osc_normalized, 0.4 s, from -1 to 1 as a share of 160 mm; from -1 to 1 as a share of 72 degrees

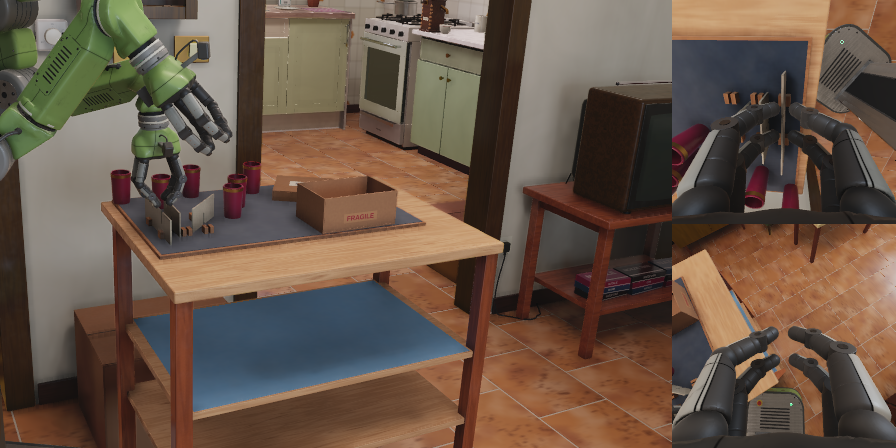R 462 -125 298, 63 6 -77, 3 -100 -5, 10, tips 18 -13 147, 18 13 146, -18 13 146, -18 -13 146. L 292 162 96, 6 4 -100, -85 -52 -8, 9, tips 18 13 146, 18 -13 146, -18 -13 146, -18 13 146. Base. Camera 725 -1422 618, -4 94 -33, 100 6 6

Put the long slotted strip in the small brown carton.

[0.000, 0.000, 0.000, 0.000, 0.000, 0.000, 0.84, 0.000, 0.000, 0.000, 0.000, 0.000, 0.000, 0.000, 0.000, 0.000, 0.000, 0.000, 0.000, -0.003, 0.001, -0.037, 0.000, 0.000, 0.000, 0.84, 0.000, 0.000, 0.000, 0.000, 0.000, 0.000, 0.000, 0.000, 0.000, 0.000, 0.000, 0.000, 0.000, 0.000, 0.000]
